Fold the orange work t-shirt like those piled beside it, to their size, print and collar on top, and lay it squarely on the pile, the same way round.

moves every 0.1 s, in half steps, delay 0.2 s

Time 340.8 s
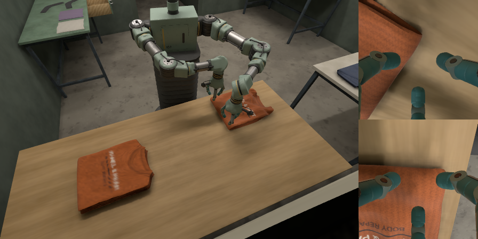C553 R551700451500600500514500599047t500468647i527516647m473516646e482639440 L568699403500600500486500401047t500532646i527484647m473484647e603632463

hold
hold
hold
R499502502 L499502502
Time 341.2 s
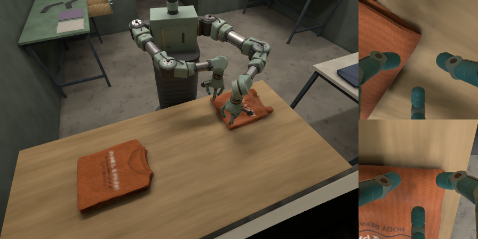C553 R551700451500600500514500599047t500468647i527516647m473516646e482639440 L568699403500600500486500401047t500532646i527484647m473484647e603632463

R500510506501500496500 L500510506501500498500
R500522510502500493500 L499522511502498493500
R501536514504498491500 L500536515504498491500
R502544516503498489500 L500546516503498489500
R502552516503498489500 L500554516503498489500
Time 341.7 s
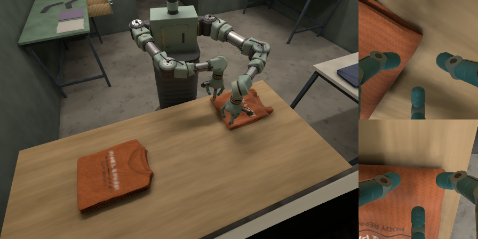C553 R551701452501600501514499599047t500468647i527516647m473516646e481640440 L568701404501600501486501401047t500532646i527484647m473484647e603633463

R501558514503498487500 L500558515503498489500
R501560512505500488500 L499560513503500489500
R500560508503500489500 L498560509503500489500
R500554506504500491500 L499554504502500491500
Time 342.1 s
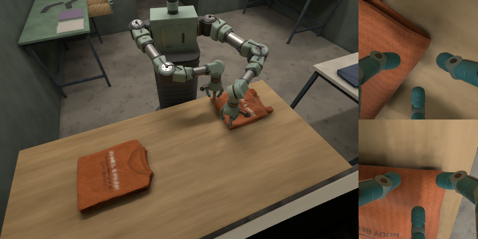C553 R552708454507600503513496599047t500468647i527516647m473516646e479647440 L569708406507600503487504401047t500532646i527484647m473484647e601636462

R499548504 L499546504502500493500
R499534502 L499532504
hold
hold
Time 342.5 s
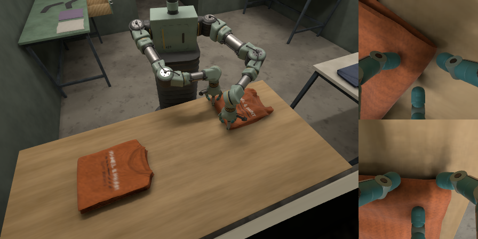C553 R552717455512599505512494599047t500468647i527516647m473516646e476655441 L569717407512599505488506401047t500532646i527484647m473484647e599640461

hold
hold
hold
hold
Rt500505500i497498500m503499501 Lt500496500i496502500m504502500
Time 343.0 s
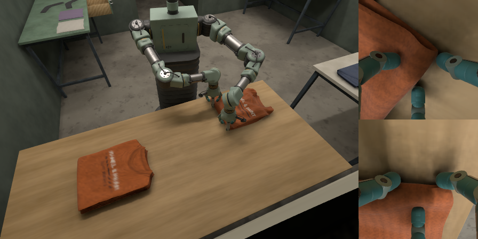C553 R552719455513599505512493599047t500468647i527516647m473516646e476657442 L569719407513599505488507401047t500532646i527484647m473484647e598641460

Rt500506500i496497500m504498501 Li495503500m505503500
Rt500506500i496497500 Lt500496500
Rt500506500i496497500m505497500 Lt500496500i495503500m505503500
R498504500t500506500i496498500m506497500 L498502500t500496500i495503500m505503500
Rt500506500i496498500m506497499 L498504500t500496501i495503500
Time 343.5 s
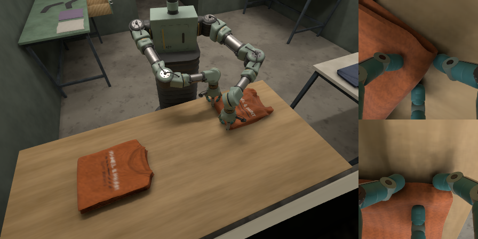C553 R552719455513599505512493599038t500474647i524513647m475514647e476657442 L569719407513599505488507401039t500528646i524486647m477487647e598642460

Rt500506500i495498500m506497499 Lt500496500i494503499m505503500
R496506501500500500500t500506500i495497500m506496499 Lt500495500i494504499m505503500
Rt500506500i495497500 L499504502t500494500i494504499m505503500
Rt500507499i495497499m501499499 Lt500495500m505503500
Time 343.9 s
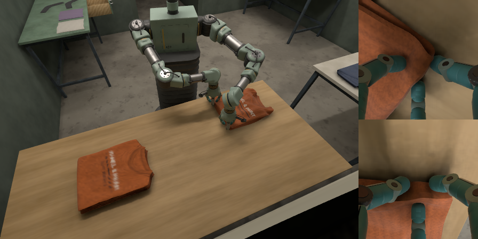C553 R552719455513599505512493599028t500481647i519511647m478513647e476657442 L569719407513599505488507401029t500523647i520488647m482489647e598642460

Rt500507499i495497499 Lt500495500i494504499m505503499
Rt500507499i495497500 L498506500t500494499i499501499m506503499
Rt500506500 Lt500494500i499501499m506503499
R499506502t500506499i495497500m501499500 Lt500495500
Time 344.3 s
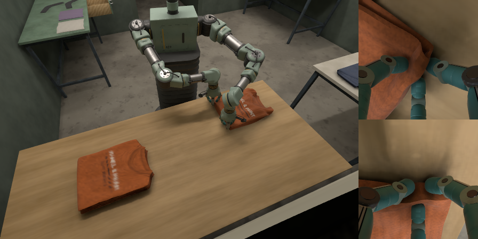C553 R552719455513599505512493599021t500487647i515508647m478513647e475657442 L569720407513599505488507401020t500517647i518489648m486492647e598642460

Rt500507499i494497499 Lt500495500m506503499
Rt500508499i494496499m501499500 Lt500494499
Rt500504499i493496499 Li499502499m505503499
Rt500508496i491495495m507496497 Lt500495500m505503500
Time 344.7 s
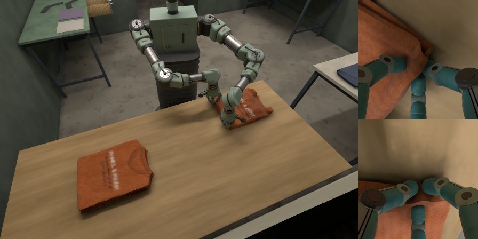C553 R552719455513599505512493599017t500492648i512507648m477513647e475657442 L569720407513599506488507401014t500511647i519488647m490495647e598642460

Rt500519488i477486484m522487489 Lt500495500m505503499
Rt500529480i467480471m534480478 Lt500495500i499501500m506503499
Rt500531477i465478467m533481476 Lt500494500m507503499
Rt500530478m527485481 L499506502t500493497i493505497m509504495
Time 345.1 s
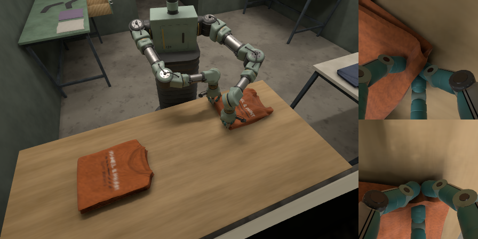C553 R552720455513599505512493599008t500494647i509507647m484509644e475657442 L569720407513599506488507401009t500506647i520488647m493497648e598642460

Rm526485481 Lt500482489i478514488m523513483
R499504502 Lt500472479i466521476m535521467
L499504502t500470477i465521473m537523463
R499506502 Li467520474
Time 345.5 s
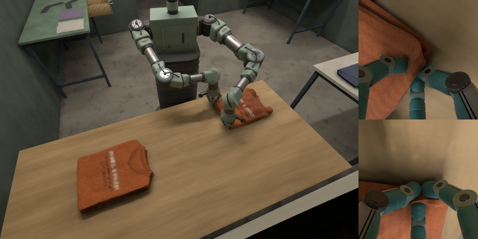C553 R552720455513599505512493599005t500495647i508508647m488507642e475657442 L569720407513599505488507401004t500504647i516490646m495495648e598642460

L500504502
hold
hold
L500506502
hold
hold
hold
hold
hold
hold
hold
R499506502
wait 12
R494494500501500498500 L496494499499500496500
R488482495502500493500 L491484496499500494500
R481470490504500491500 L484470492498500492500
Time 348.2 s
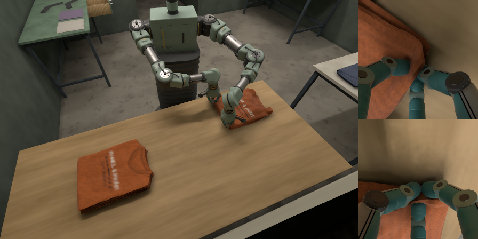C553 R552720455513599505512493599005t500495647i508508647m488507642e475657442 L569720407513599505488507401003t500503647i515490645m495495648e598642460

R476462485505500488500 L478462487498500490500
R471458483505500488500 L473458484498500490500
R467460477505500488500 L470458479497500488500
R464464472503500489500 L467464475495500489500
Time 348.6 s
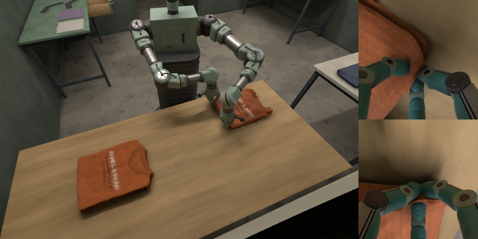C553 R550716453517598507512491599005t500495647i508508647m488507642e471657439 L568717406516599505488507401002t500503647i515490645m495495648e596640459

R463470466504500491500 L463468468493500489500
R458474457502500491500 L461474460493498487500
R456478449500500492500 L459476451491500488500
R454480441498498490500 L455480443488500486500
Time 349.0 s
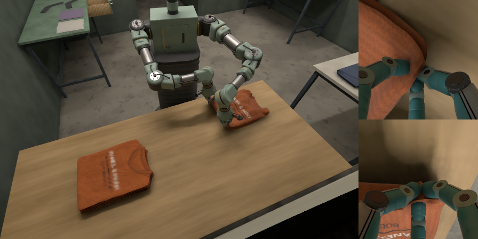C553 R545710449523597509511488599005t500495647i508508647m488507642e463655435 L563711402522598503489505401002t500503646i515490645m495495648e591636454

R453482437498500490500 L453482437486500487500
R452486434496500491500 L453486436485500489500
R452490434496500493500 L455488435485500491500
R453494436498500492500 L455492437484500492500
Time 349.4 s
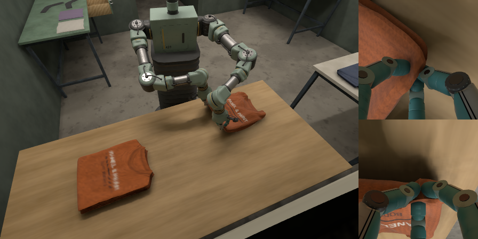C553 R539707440527596509510488599005t500495647i508508647m488507643e453654432 L557707393528596498489501401002t500503646i515490645m495495648e582634448

R453498437498500492500 L456494439484500494500
R454498439498500492500 L456498441484500494500
R456498441498500492500 L457498443486500493500
R459498444 L458498447486500495500
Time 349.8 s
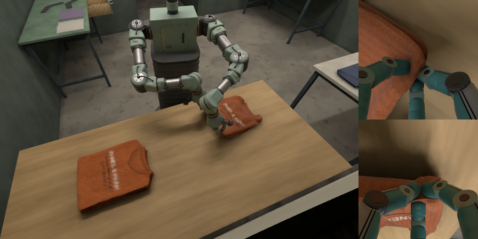C553 R532706430531595507510489599005t500495647i508508647m488507643e444653430 L550706382532594490489493401002t500503646i515490645m495495648e571634444

R460500446500500494500 L462498448488500495500
R463500452500500494500 L466500453488500495500
R466500455 L468500454488502495500
R469500458499500496500 L469500460491502496500
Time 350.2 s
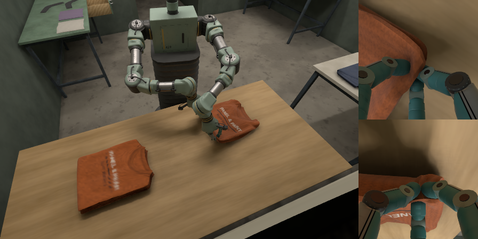C553 R525705421534594507510489599004t500495647i508508647m488507643e436653429 L544705373535592484489487401002t500503646i515490645m495495648e560635441

R475500465499498496500 L475500465491500496500
R482500476 L482500478
hold
hold
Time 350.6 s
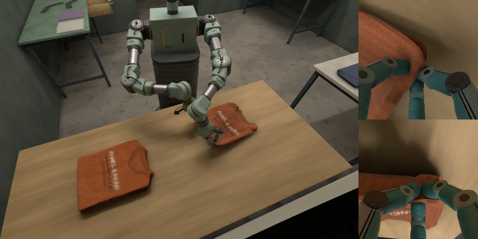C553 R521705414537593507509489599004t500495647i508508647m488507643e432653429 L539705366537591479489482402002t500503646i515490645m495495648e549637439

hold
hold
hold
hold
hold
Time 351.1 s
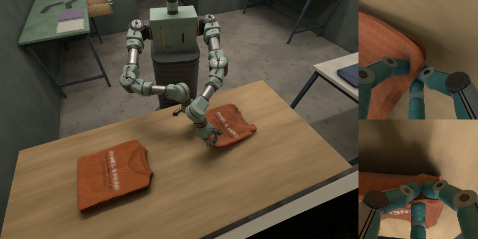C553 R519705412538592507508489599004t500495647i508508647m488507643e431653429 L538705364538590478489481403002t500503646i515490645m495495648e547637439

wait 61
B502496500
B507487500
B514475500
B520463500
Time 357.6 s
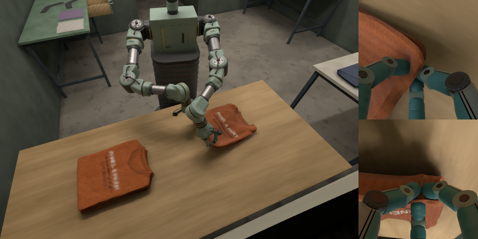C553 R519705411537593507508489599004t500494647i507508646m488507642e430653429 L537705364538590478489480403002t500503646i515490645m495495648e546637439

B525454500
B528449500
B529446500
B529446501
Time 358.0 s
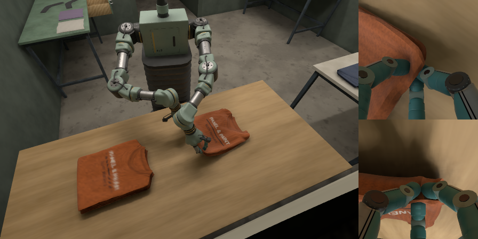C553 R503705400537592507508489599004t500495647i507508646m488507642e417653419 L521705353538590478489481403002t500503646i515490645m495495648e532638429

B528449501
B525454500
B520463499
R503500505 B515473500
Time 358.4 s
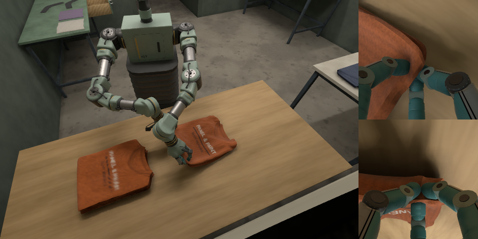C553 R482705385538592508508489599004t500495647i507508646m488507642e396653404 L501705338538590478489481402002t500503646i515490645m495495648e512637414

B508485500
hold
hold
hold
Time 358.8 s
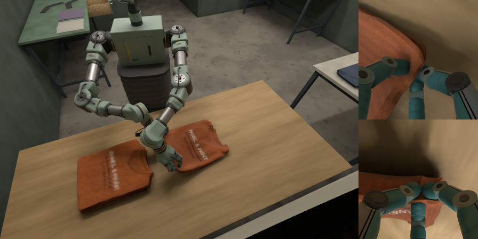C553 R472705378538592508508488599004t500495647i507508646m488507642e384653396 L491705331538590478489481402002t500503646i515490645m495495648e501637406

hold
hold
hold
hold
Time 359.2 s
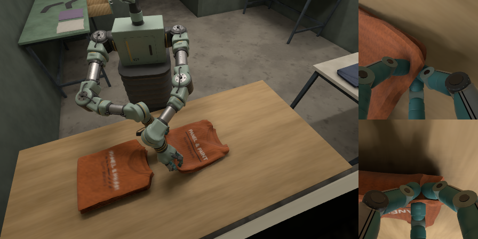C553 R473705379537592507508489599004t500495647i507508646m488507642e385653396 L492705332538590478489481403002t500503646i515490645m495495648e500637406

hold
hold
hold
hold
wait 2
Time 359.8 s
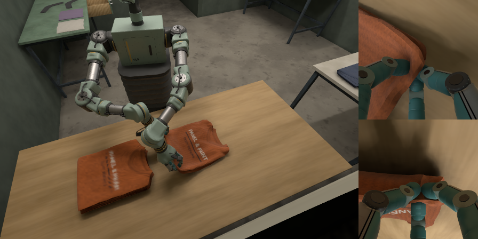C553 R473705379538592507508489599004t500495647i507508646m488507642e384653396 L492705332538590478489481403002t500503646i515490645m495495648e500637406

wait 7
R498492500 L499492502
R498482499 L496482501
R497470497 L496470499
R495464497 L495464497
R495460497 L493460498
R495460495 L493458498
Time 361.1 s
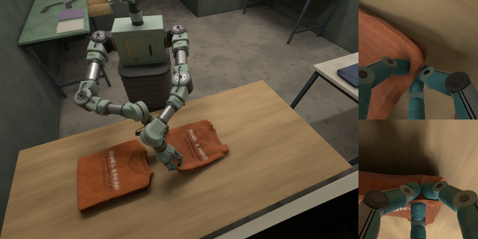C553 R473702378538592507508489599004t500495647i507508646m488507642e384652396 L491702331538590478489481403002t500503646i515490645m495495648e500636406

R495462497 L495460497
R497466497 L496466499500502502500
R498478499 L498478500
hold
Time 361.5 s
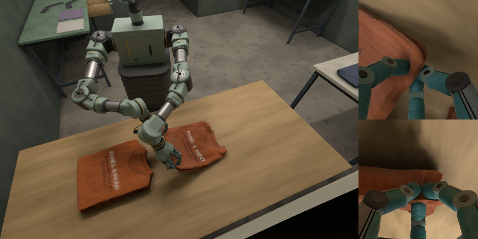C553 R472696377538592507508489599004t500495647i507508646m488507642e384648395 L490696330538590478489481403002t500503646i515490645m495495648e500632406

L500496502500500500500
hold
hold
hold
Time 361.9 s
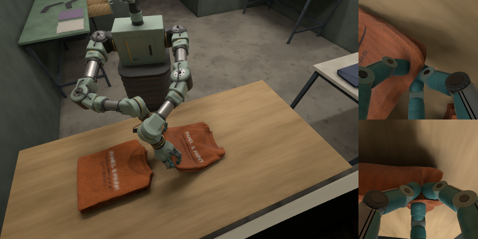C553 R472694377537592507508489599004t500495647i507508646m488507642e384646394 L490694330537590478488481403002t500503646i515490645m495495648e500630406

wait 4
B500499500
B502493500
B506481500
R494500501 B510468500
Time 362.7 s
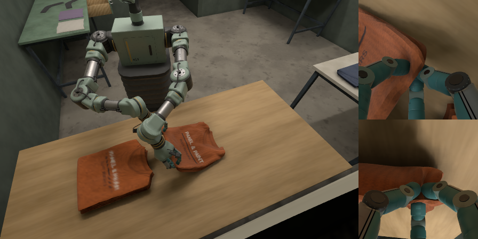C553 R472694377537592507508489599004t500495647i507508646m488507642e383646394 L490694330537590478488481403002t500503646i515490645m495495648e499630406

B512457500
L490500500 B515449499
B517443500
B518439500
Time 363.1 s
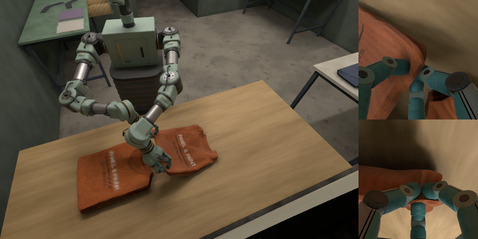C553 R458694371537592507508489599004t500495647i507508646m488507642e372646389 L476694324537590478488481403002t500503646i515490645m495495648e487630401

B518438500
B517441500
B515447500
B513454499
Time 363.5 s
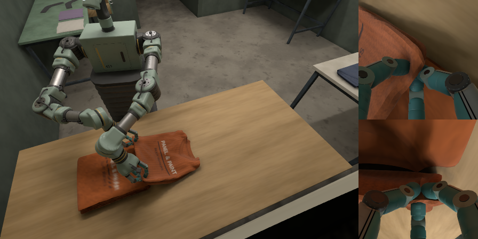C553 R433694360538592507508489599004t500495647i507508646m488507642e347646379 L451694313537590478488481403002t500503646i515490645m495495648e463630390

B511464499
B507476500
B503489500
hold
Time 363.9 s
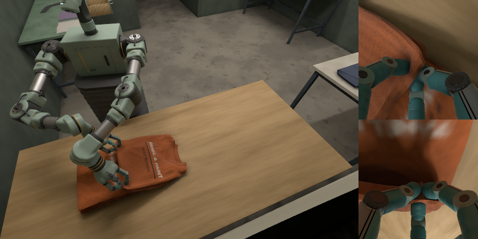C553 R415694353538592507508489599004t500495647i507508646m488507642e328646371 L432694306537590478488481403002t500503646i515490645m496495648e444630382

hold
hold
hold
hold
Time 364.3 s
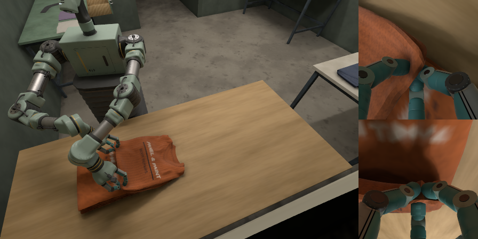C553 R414694353537592507508489599004t500495647i507508646m488507642e325646370 L432694306537590478488481403002t500503646i515490645m495495648e442630381

hold
hold
hold
B501494500
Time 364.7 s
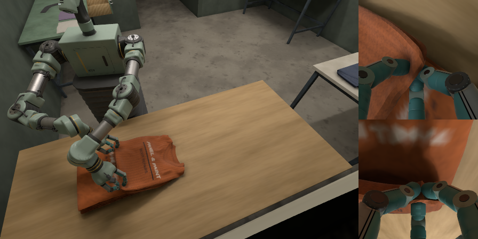C553 R414694352538592507508489599004t500495647i507508646m488507642e325646370 L432694305537590478488481403002t500503646i515490645m495495648e441630381

B502482500
B504467500
B505455500
B506447500
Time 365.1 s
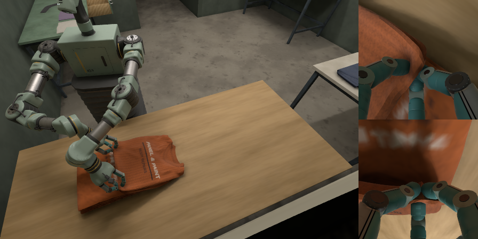C553 R410694352537593507508489599004t500495647i507508646m488507642e322646369 L428694304536590478489481403002t500503646i515490645m496495648e438630380

B507444500
B507446500
B505452500
B504463500
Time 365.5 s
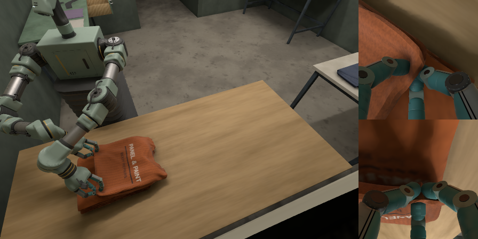C553 R387694346538592507508489599004t500495647i507508646m488507642e301646364 L404694299537590478488481403002t500503646i515490645m496495648e417630375

B503477500
hold
hold
hold
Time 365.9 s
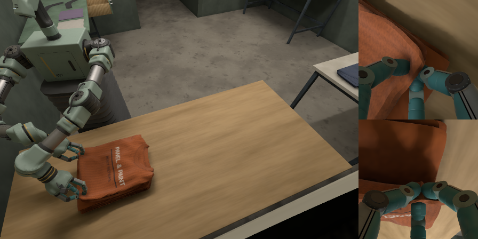C553 R372694342538592507508489599004t500495647i507508646m488507642e285646360 L390694295537590478488481403002t500503646i515490645m495495648e401630371

hold
hold
hold
hold
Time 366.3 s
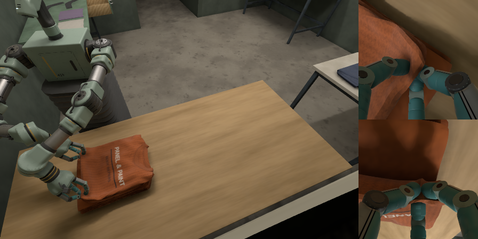C553 R374694343537592507508489599004t500495647i507508646m488507642e285646360 L392694296537590478488481403002t500503646i515490645m495495648e402630371

hold
hold
hold
hold
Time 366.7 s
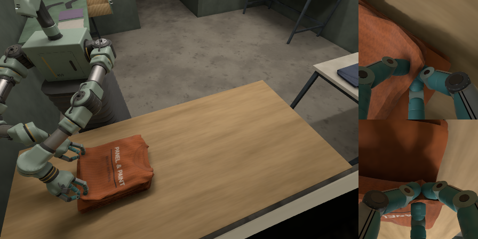C553 R374694343538592507508489599004t500495647i507508646m488507642e285646360 L392694296537590478488481403002t500503646i515490645m495495648e401630371

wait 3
L499500502
R494504500 L494504500
R488508495500502498500 L489508497498502499500
R483514490 L484514494
R481518488501504496500 L479518491498502499500
R479522489 L477520489
